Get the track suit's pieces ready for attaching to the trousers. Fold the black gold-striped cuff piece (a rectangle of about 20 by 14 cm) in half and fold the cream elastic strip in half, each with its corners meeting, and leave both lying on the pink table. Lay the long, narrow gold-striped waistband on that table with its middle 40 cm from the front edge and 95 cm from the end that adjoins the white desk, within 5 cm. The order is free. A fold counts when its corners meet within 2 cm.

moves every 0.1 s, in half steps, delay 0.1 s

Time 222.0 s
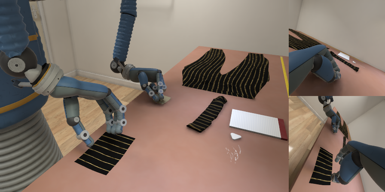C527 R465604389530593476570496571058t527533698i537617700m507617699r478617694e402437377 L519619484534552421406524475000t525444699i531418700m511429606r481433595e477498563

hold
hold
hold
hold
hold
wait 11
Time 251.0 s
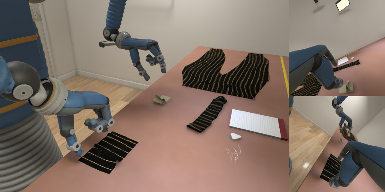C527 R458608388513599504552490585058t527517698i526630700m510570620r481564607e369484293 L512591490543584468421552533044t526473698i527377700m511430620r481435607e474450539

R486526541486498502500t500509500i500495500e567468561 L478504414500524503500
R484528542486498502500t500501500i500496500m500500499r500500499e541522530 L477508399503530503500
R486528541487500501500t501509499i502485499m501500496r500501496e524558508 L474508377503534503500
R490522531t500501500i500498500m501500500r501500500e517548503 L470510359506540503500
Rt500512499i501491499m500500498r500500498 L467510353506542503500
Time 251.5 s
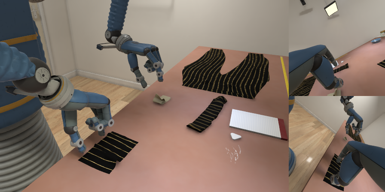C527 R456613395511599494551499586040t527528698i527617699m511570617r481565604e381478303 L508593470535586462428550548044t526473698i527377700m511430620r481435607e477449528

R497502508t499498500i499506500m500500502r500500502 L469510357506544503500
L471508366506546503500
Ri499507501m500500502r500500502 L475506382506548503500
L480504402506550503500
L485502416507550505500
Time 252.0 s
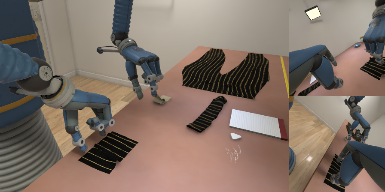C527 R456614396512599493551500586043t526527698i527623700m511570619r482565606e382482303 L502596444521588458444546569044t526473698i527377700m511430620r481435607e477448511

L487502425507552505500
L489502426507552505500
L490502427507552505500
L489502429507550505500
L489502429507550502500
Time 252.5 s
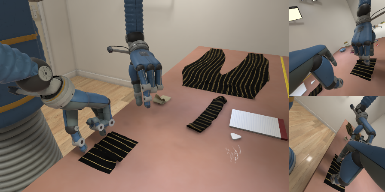C527 R456614396512599493551500586044t526527698i526623700m511570619r482565607e381482303 L499597431505590457467542584044t526473698i527377700m511430620r481435607e476447502

L489502429507550502500
L490502427507550502500
L490504427507550502500
L490504427508550503500
L487504427508550503500
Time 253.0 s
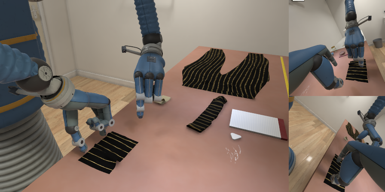C527 R456614396512599493551500586044t526527698i526623700m511570619r482565607e381482302 L497599416488592463499537593044t526473698i527377700m511430620r481435607e475449488

L484506427508550503500
L483506429506550503500
L480510431507548502500
L477514437507546502500
L473516438510540499500
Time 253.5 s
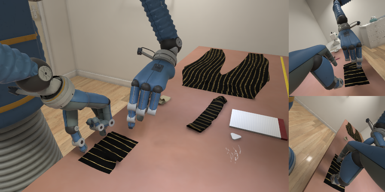C527 R456614396512599493551500586044t526527698i526623700m511570619r482565607e381482302 L494600404475593475530532590044t526473698i527377700m511430620r481435607e472458470

L467522438514528495500
L457526436519518488500
L451532436522510482500e448512415
L444536440523508481500e438502416
L443540444525506480500e442504423
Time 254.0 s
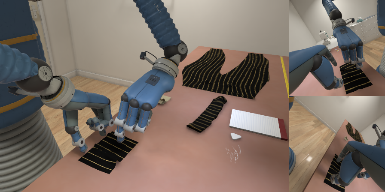C527 R456614396512599493551500586044t526527698i526623700m511570619r482565607e381482302 L488605394474596488545523586044t526473698i527377700m511430620r481435607e466465454

L444540448523506481500e453508437
L449536454522506482500e466506458
L458528463516504485500e483512472
L473516476510504490500e492512486
L485506490
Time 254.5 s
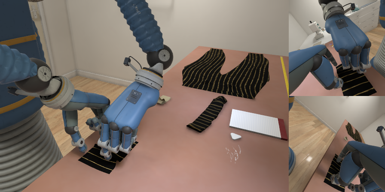C527 R456614396512599494551499586044t526527698i526623700m511570619r482565607e381482303 L478614384486599506551502586044t526473698i527377700m511430620r481435607e456464442

hold
hold
hold
hold
L499496501
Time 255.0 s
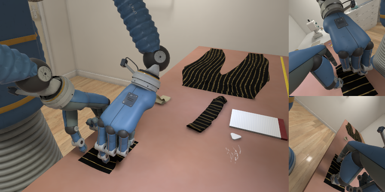C527 R456614396512599494551499586044t526527698i526623700m511570619r482565607e381482302 L477614383488599507551500586044t526473698i527377700m511430620r481435607e455463442

hold
hold
L500496503
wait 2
R497514506 L500512506
R497530506 L500528506
R495542507 L500540506
R498544507 L501542504
R497538506 L500536503
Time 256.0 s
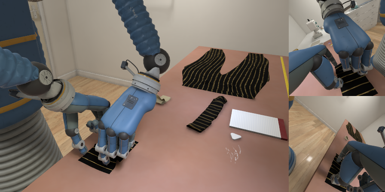C527 R456618396512599493551500586044t526527698i526623700m511570619r482565607e382485303 L477618384487599507551501586044t526473698i527377700m511430620r481435607e456466442

R498530504 L498530504
R496520504 L497520503
hold
hold
Li500500499
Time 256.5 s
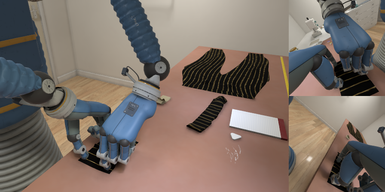C527 R456623397512599494551499586044t526527698i526622700m511570619r482565607e382491302 L478623384488599507551500586044t527473698i527377700m511430620r481435607e457470441

hold
Rt501501501i500501500
Li499500500
hold
L498506504499500501500t499501500
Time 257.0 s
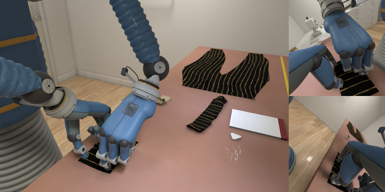C527 R456622397512599493551500586043t526527698i526623700m511570619r482565607e382490303 L478623384488599508551499586044t527473698i527377699m511430620r481435607e457470441

Rt501500500
L497506503500500500500
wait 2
Li500501501
Rt502500500
hold
L498508504
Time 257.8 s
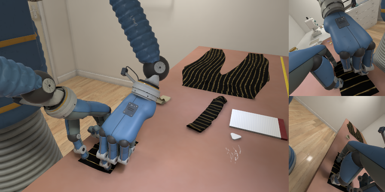C527 R456623397512599493551500586043t526527698i526622700m511570619r482565607e383490303 L478623384488599507551500586044t527473698i526378700m511430620r481435607e457470441

L498508504500500500500i500499500
Ri500502500 Lt498500500
Rt502500500
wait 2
R496508498t502493500i500509500 L497510503t498507499i500492499
R494508497t502490500i499512500 L494510500t498516499i500483499
R492508494t502488499i499512499 L493508498t498519499i500481499
R492508491t502488500i500507500 L492508497t499518499i500484499
R492506491t502490500 L492506497t499513500
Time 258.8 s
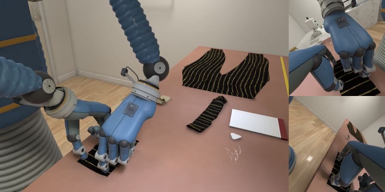C527 R456623396512599493551500586052t527523698i526632700m511570619r482565607e383490303 L478623383488599507551500586056t526480697i527368699m511430620r481435607e457470440

R492506491t501493500 L492506497i500495500
R492506494t501495500i501500500 L493506495t500506500i500496500e512522508
Rt500506501i501496500m500500499r500500499 L493506495t501497501i500506501m500500499r500500499e518522513
Rt500515500i501487500m500500496r500500496 L493506495t501489501i500512501m500500495r500500496e521522516
Rt501524499i502479500m500499495r500500495 L492506497t501481501i500518501m500501495r500500495e518522513
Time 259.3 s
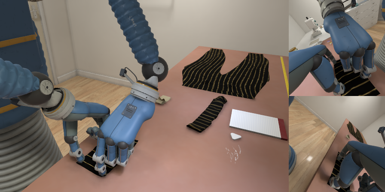C527 R455623395512599493551500586061t527516697i526637699m511570619r482565606e382490302 L477623382488599507551500586072t526493697i527361699m511430620r481435607e457470441

Rt501524498i502479499m500499495r500500495 Lt501482500i501517500m500501495r500500495
Ri501486499m500500495r500500495 L496508501m500500495r500500495
Rt500507500m500500495r500501495 Lt500492499i501508499m500500495r500499495
Rt500502501i500497500m500500495r500501496 Li500505500m500500495r500499496
Rt500501501i500499500m500500495r500501496 Li499503500m500500495r500499496
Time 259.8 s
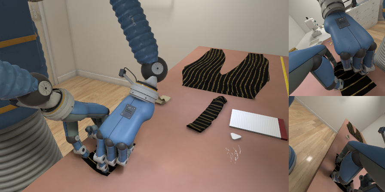C527 R455623395512599494551499586027t527540696i528615699m511569611r482565598e381490301 L476623381489599507551499586046t527476698i528378699m511430611r481435598e458470442

Rm500500495r500501496 Lt499497500m500499496r500499496
Rm500502497r500502497 Li499502500m500499499r500499499
Rt500499501i499501501m500501501r500501501 Lm500500503r500500502
Rt500498501m500501503r500500503 Lt500498500i500502500m500500504r500500504
Rt500491501i499508501m500500506r500498505 Lt500502500i500497500m500500505r500501505
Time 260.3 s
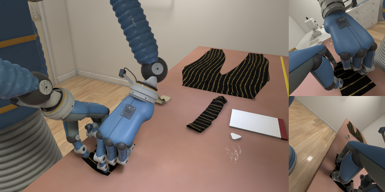C527 R455623395512599493551500586026t527541697i527614699m511571605r482568593e381490302 L476623381488599507551500586042t527473697i527380700m511430607r481433595e459471443

R497506500t500477501i499519501m500500509r500498508 L497506506t500510501i500489501m500500508r500501507
Rt500469501i500526501m500500503r500499509 L497504506t500515500i500483500m500500509r500501508
Rt500471500i500522500m500500508r500499508 Lt499516500i499482500r500501506
Rt501477499i501515499 Lt500512500i500485500
Rt501485499i501510499 Lt500509500i500491499
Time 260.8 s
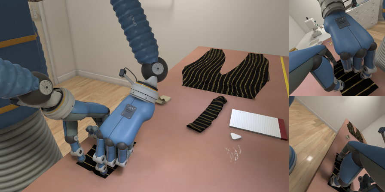C527 R455623395512599493551500586064t526514698i526638700m511570614r482565605e381490302 L476623381488599507551500586060t527484698i527366700m511430618r481435605e459470443

Lt500507500m500500501
Ri500503499
Rt500508501i500496501m500500499r500500499 Li500497500
Rt501519501i500484501m500500496r500500496 Li500498500
Rt501529500i501474501m500499495r500500495 Li500499501
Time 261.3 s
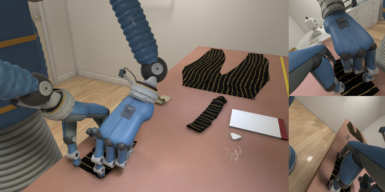C527 R455623395512599493551500586082t526501697i527647699m511570619r482565607e381490302 L476623381489599508551499586070t527490698i527359699m511430620r481436606e458470442

Rt502531499i502472499m500499495r500500495 Lt500502500
Rm500500495r500500495 Li500500501
Rt501513499i501488499m500500495r500500495 Lt500497500i500503500m500500499
Rt500505500i499497500m500500495r500501495 Lt500490500i500510500m500500496r500499496
R497504503t500500501i499501500m500500495r500501496 Lt500482500i501517500m500501495r500500495
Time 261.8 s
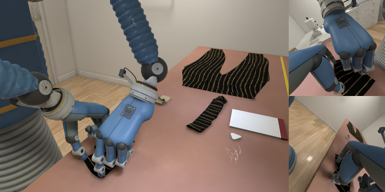C527 R455623395512599493551500586034t526533697i528617699m511570611r482565598e381490301 L476623381488599507551500586069t527490698i527361700m511430620r481436606e459470443

R496504501t500501500i499500500m500500495r500501496 Lt500481499i501518499m500501495r500500495
Rm500501498r500502499 Lt500487499i501512499m500500495r500500495
Rm500500503r500501503 Lt500491499i500507499m500500495r500499495
Rm500500506r500500505 Lt500495500m500500495r500499496
Rt501500500m500500507r500499506 Lt500498500m500500495r500499496
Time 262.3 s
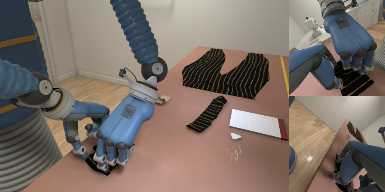C527 R455623395512599493551500586032t526535697i527616699m511570606r482567595e381490302 L476623381488599507551500586041t527471697i527379699m511430611r481435598e458470443

Ri500500501m500500505r500499505 Lt500498501m500500495r500499496
Rm500500504r500499504 Lt500498501i500502501m500499498r500499499
Ri500501500m500500503 Lm500499502r500500502
Ri500501500m500500503r500499502 Lt500498500i500502500m500500505r500501505
Lt500496500i500503500m500500506r500501505
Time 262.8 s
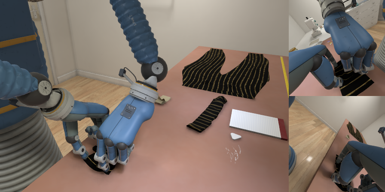C527 R455623395512599494551499586032t526535697i527616700m511570614r482565602e381490301 L476623381489599508551499586037t527469698i527382700m511430606r481433594e458470442

Rm500500502r500500502 Lm500500505r500501505
Rt500500501 Lm500500504
Lm500500503r500500503
R497502503 L494502503m500500503r500500502
R497490503t500497500i499502500m500500501r500500501 L496490504t499500500i499499500m500500503r500500502
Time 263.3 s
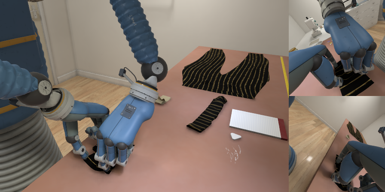C527 R455622395512599494551499586032t526535698i527616700m511570617r482565605e381490301 L476623381489599508551499586035t527468698i527384700m511430614r481435602e458470443

R497478503t500493500i499505500m500500502 L496478504t499504500i499495500m500500503r500501503
R497466503t500491500i499507500r500500502 L497466503t500507500i500493500m499500503r500501504
R496458504i500505500 L499458501i500494500m499500503
R496468504 L499466501
L497480503t500501500m500500501
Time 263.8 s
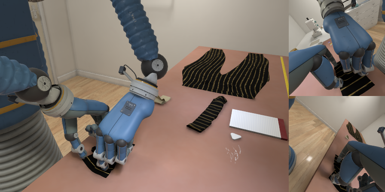C527 R455619394512599494551499586043t526527698i526623700m511570619r482565607e380487301 L476619381488599507551500586044t526473698i527377700m510430619r481436606e458467443

Rt500499500
hold
hold
R496498504
hold
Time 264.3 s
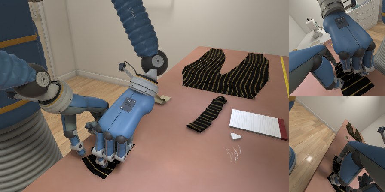C527 R455617394512599494551499586044t526526698i526623700m511570619r482565607e380484301 L476617381488599507551500586045t527474698i527376700m510430620r481436607e457465443

hold
R495498507
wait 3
L500496503
R492496497503502503500 L508494512499496501500
R485492487508506506500 L519490521497490503500
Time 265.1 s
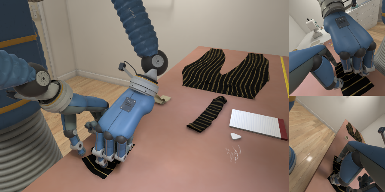C527 R455617395512599494551499586044t526526698i527623700m511570619r482565607e380484301 L476617381488599507551500586045t527474698i527376700m510430620r481436607e457465443

R477488475514510509500 L531486531495486507500
R477484467518516511500e478468488 L540482540494482508500
R475482458519518512500e441520451 L548480546494478511500
R469478446525522515500e402568421 L556478557492474512500e553512566
R460476439529524519500e373600407 L563476565492468512500e557510576
